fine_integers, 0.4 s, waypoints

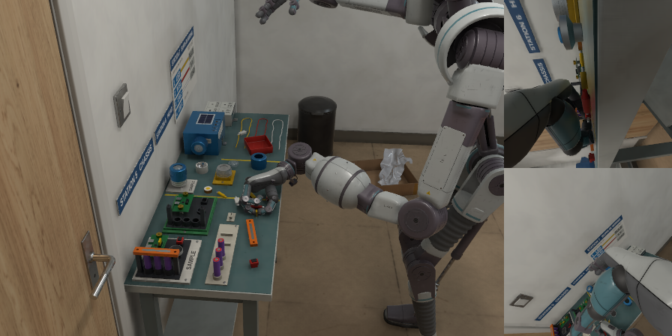R 603 25 1373, 46 73 -51, 70 -65 -30, 119, tips 21 -14 152, 30 130 154, 6 130 155. L 645 276 810, 5 90 -44, -99 -2 -17, 0, tips 24 -45 134, 27 -68 136, 9 -54 93. Base. Camera 504 1614 1807, 10 -85 -52, -99 -11 -1
60332,2540,137258,-21762,-7331,-10071,11900,2128,-1356,15192,2995,12957,15361,574,13025,15452,64482,27582,81027,-15998,14034,8161,0,2399,-4479,13352,2737,-6794,13584,851,-5442,9292,0,0,0

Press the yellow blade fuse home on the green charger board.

60359,2507,137295,-21783,-7310,-10049,11900,2125,-1353,15192,2996,12954,15362,572,13023,15453,64494,27586,81017,-15993,14009,8186,22,2484,-4822,13110,2785,-6499,13367,852,-5340,8889,1,19,0
